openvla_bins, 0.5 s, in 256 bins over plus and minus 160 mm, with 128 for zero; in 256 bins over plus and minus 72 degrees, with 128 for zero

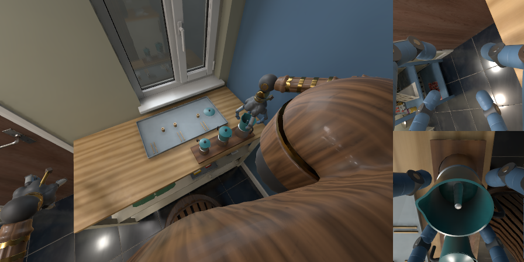R 343 -74 863, 0 55 84, -30 80 -52, 104, tips 0 -62 178, 63 0 179, 0 62 179, -62 0 178. L -760 292 652, -63 12 77, 67 -41 62, 90, tips 0 55 179, 54 0 179, 0 -55 179, -54 0 179. Base. Head -29 57. Camera 860, 0 -55 -83

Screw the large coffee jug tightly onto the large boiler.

128 128 128 128 128 128 66 128 147 123 102 128 121 128 102 121 154 128 121 128 128 128 128 128 128 117 128 128 128 128 128 128 128 128 128 128 128 128 128 128 128 128 128
